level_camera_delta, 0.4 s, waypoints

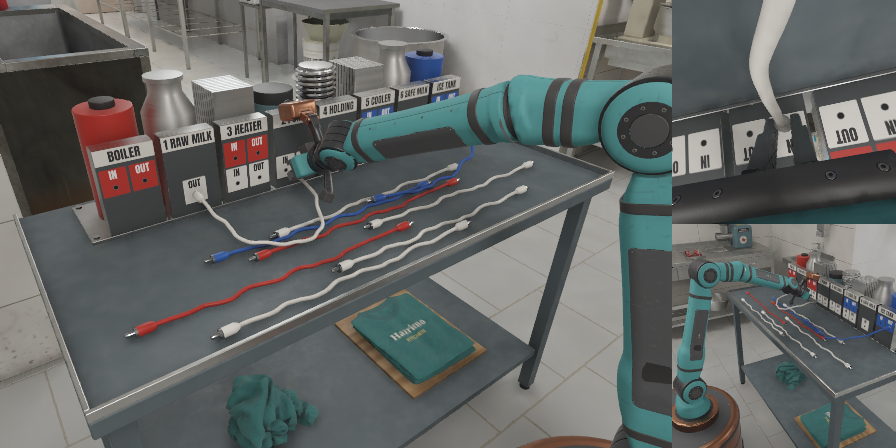R -87 508 1092, -48 59 65, -81 0 -59, 16. Camera 568, 1 51 86, 100 -2 0

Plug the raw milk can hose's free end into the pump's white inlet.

R491501512500500500484
